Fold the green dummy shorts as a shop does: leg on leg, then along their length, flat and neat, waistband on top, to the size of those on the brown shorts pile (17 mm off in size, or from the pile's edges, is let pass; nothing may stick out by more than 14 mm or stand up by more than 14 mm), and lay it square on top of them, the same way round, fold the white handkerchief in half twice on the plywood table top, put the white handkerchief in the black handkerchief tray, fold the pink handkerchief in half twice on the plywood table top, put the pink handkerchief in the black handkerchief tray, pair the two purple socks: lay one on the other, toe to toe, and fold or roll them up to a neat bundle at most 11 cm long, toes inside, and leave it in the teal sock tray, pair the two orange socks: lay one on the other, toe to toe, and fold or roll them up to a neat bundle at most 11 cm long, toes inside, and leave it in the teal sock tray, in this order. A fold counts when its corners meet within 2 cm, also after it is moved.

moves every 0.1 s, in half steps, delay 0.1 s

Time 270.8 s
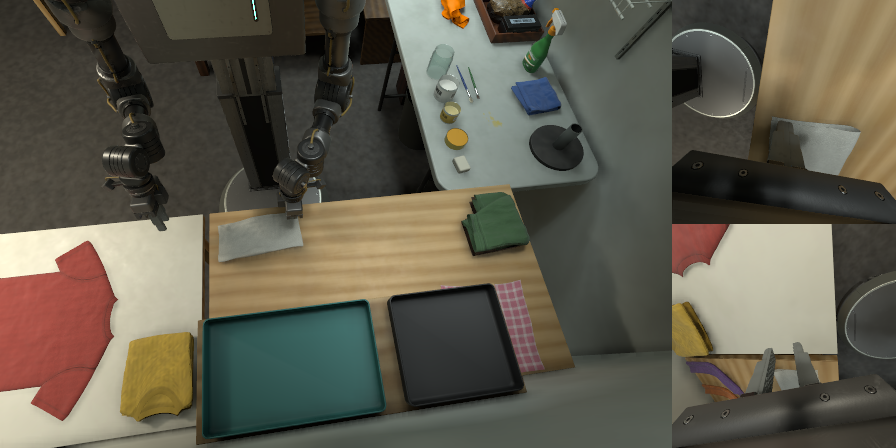C568 R387734341508594467486534593027e361702427 L476758361497600491515491402000e504704437

R459502494 L500462502
R466500494500500494500 L494450493498500499500
R472500495500498485500 L487456483
R479500497501498481500 L483462475496500499500
R483500496503496481500e566498458 L485464475496500499500
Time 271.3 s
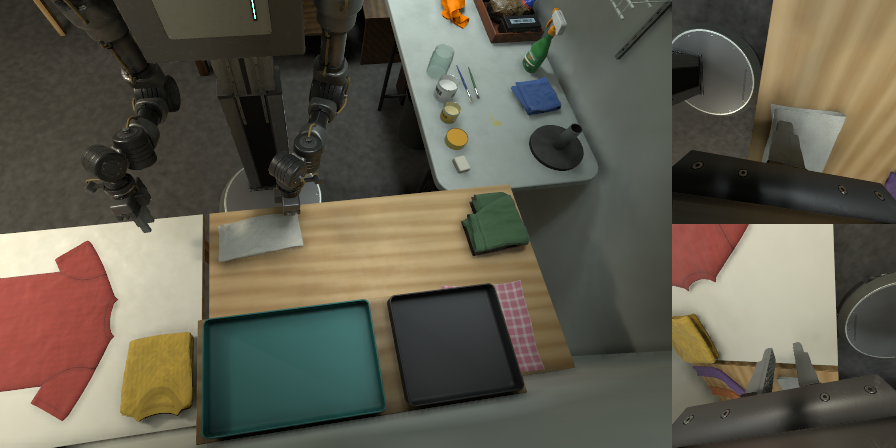C568 R378734339515593467488535593027e379703428 L474749359498599490515490402000e500704437

R481502497503496481500 L483462475494500500500
R479502497503496481500 L479464476
R485500498503498487500 L483474484
L494488493498500500500
hold
